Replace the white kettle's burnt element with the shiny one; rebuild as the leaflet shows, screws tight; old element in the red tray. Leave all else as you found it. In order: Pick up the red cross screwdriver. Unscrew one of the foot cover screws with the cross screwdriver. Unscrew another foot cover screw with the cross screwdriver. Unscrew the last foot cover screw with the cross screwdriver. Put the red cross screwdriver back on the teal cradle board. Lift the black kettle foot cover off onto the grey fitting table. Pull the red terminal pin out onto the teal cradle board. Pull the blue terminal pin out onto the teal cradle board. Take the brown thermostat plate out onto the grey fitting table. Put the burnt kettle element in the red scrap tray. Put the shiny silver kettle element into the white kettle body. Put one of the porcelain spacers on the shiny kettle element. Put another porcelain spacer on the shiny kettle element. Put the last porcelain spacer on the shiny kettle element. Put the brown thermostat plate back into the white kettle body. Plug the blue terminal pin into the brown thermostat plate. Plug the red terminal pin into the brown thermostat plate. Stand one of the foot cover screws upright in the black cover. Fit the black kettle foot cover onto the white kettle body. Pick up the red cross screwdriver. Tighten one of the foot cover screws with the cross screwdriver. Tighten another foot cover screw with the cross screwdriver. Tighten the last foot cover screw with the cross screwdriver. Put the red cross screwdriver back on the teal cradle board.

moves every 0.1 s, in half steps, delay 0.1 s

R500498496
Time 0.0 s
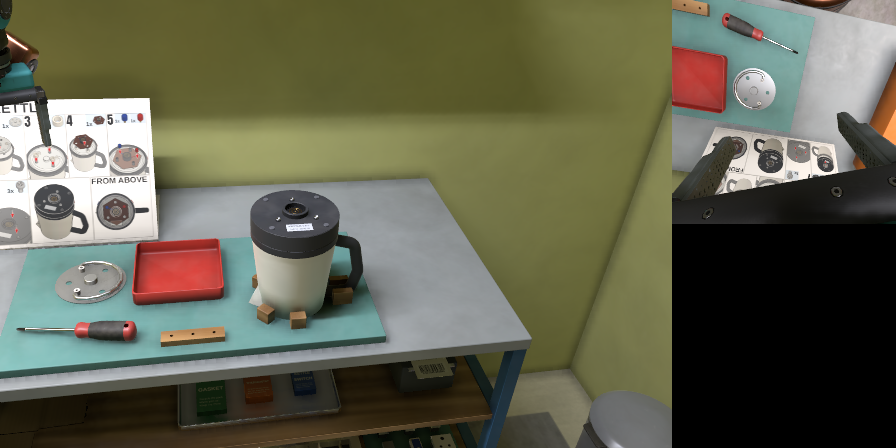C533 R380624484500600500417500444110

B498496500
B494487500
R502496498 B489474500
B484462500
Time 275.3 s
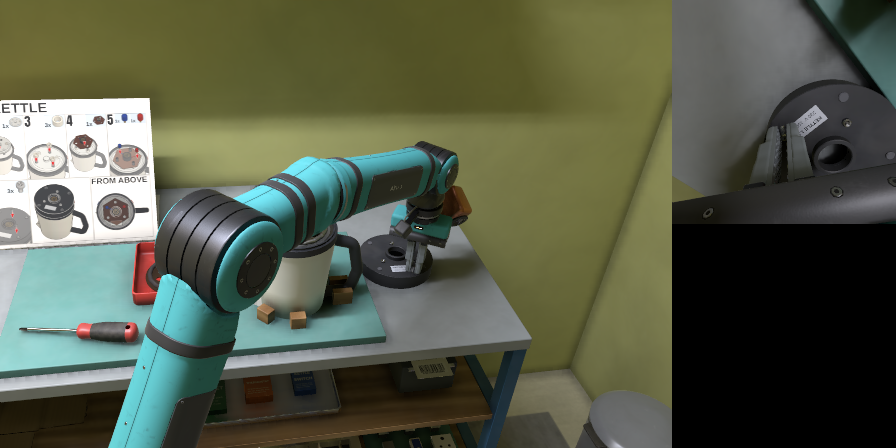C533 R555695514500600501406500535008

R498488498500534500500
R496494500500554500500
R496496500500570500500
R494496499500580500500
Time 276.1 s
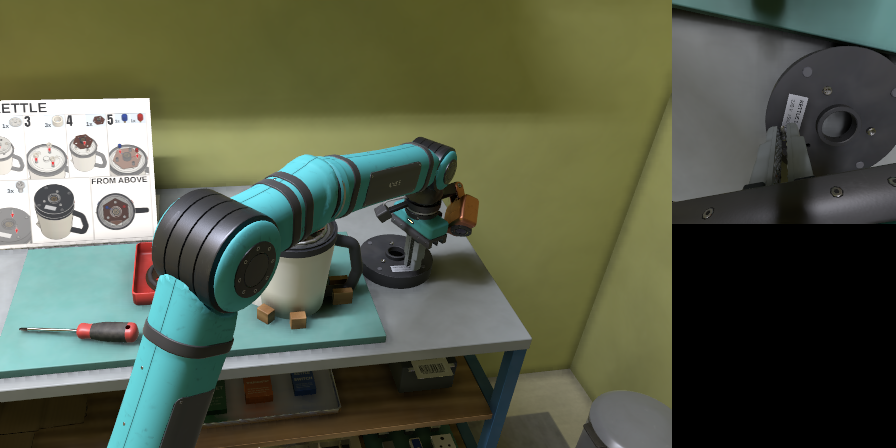C533 R554693514500600501448500586008

R494496499500586500500
R494496499500588500500
R494496499500588500500
R494498499500586500500
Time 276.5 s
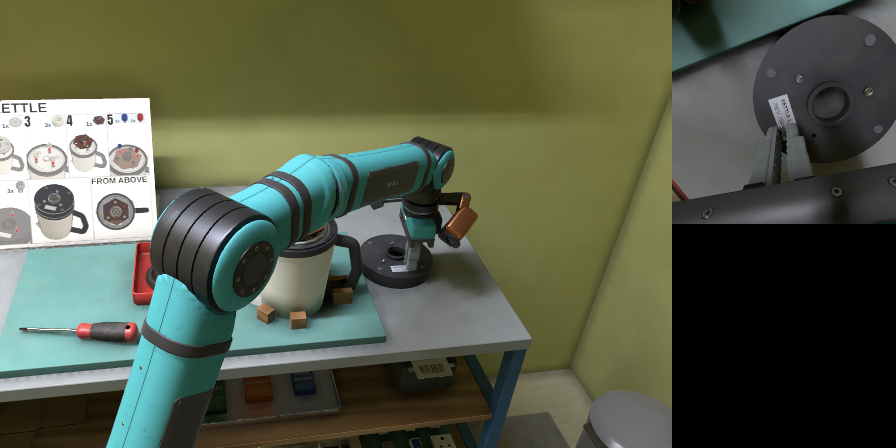C533 R553694515500600501505499600008

R494496499500584500500
R494496499500580500500
R496496498500572500500
R496498498500558502500
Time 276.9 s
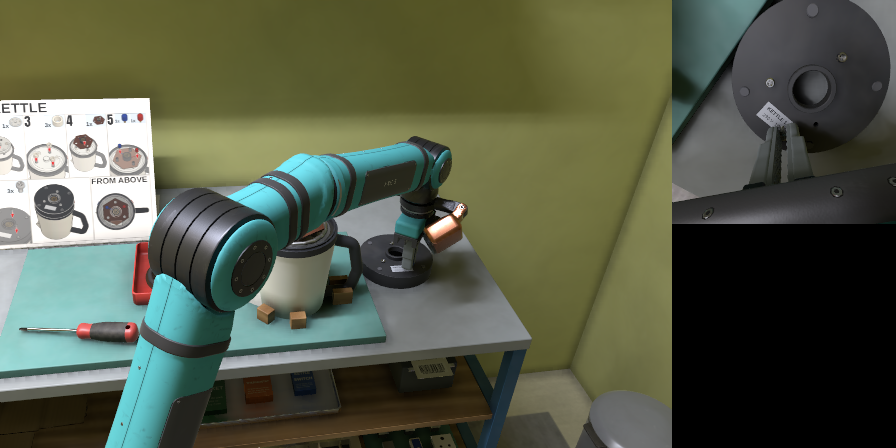C533 R552693515501600500547499588008

R498502498500542502500
R498506498500524500500
R500510498
R500506498500504500500
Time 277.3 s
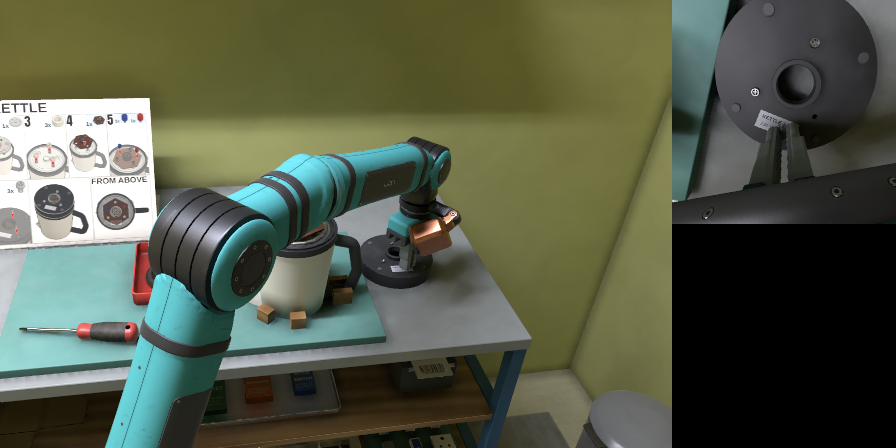C533 R552694515500600500571500571008

R500502498
hold
hold
R498498498502500500512
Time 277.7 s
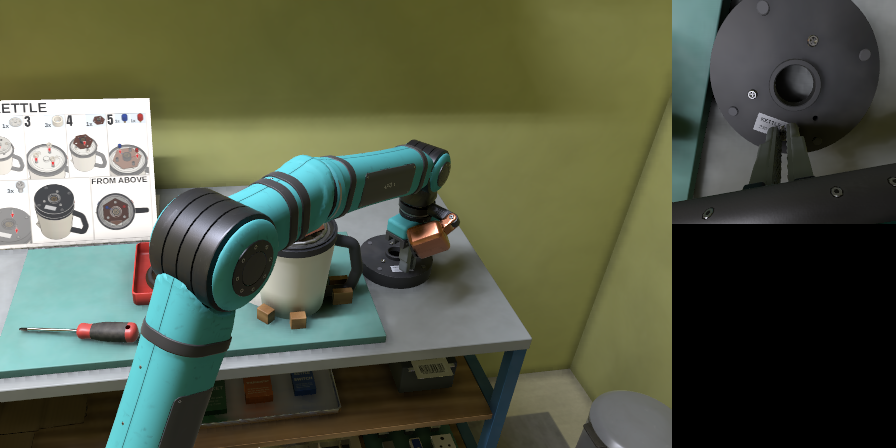C533 R552695515500600500572500570008

hold
hold
hold
R500494498
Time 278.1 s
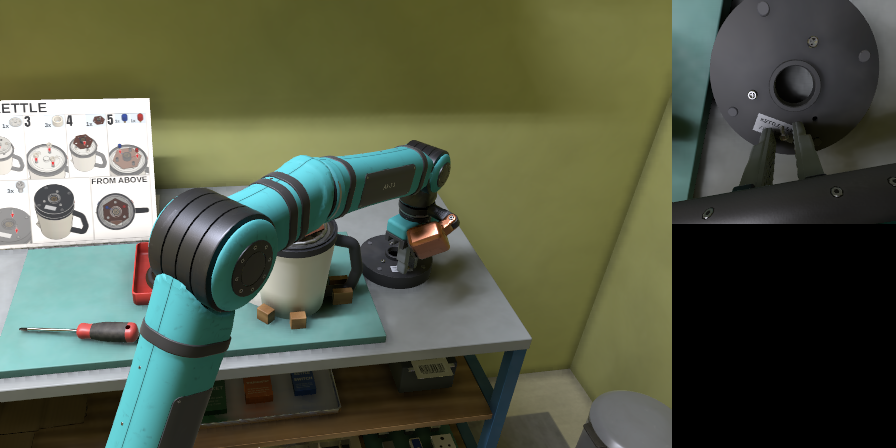C533 R552696515500600501572500570020

R500486498
R500476498500498500500
R500474496500490500500
R500478496500478500500
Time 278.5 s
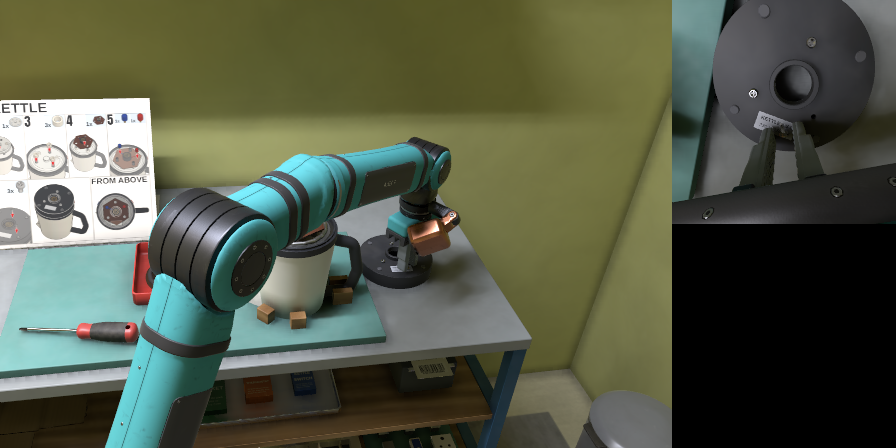C533 R552693515500600501571500571020

R498488498500460500500
R498492498500442500500
R498494498500428498500
R500494498500420498500
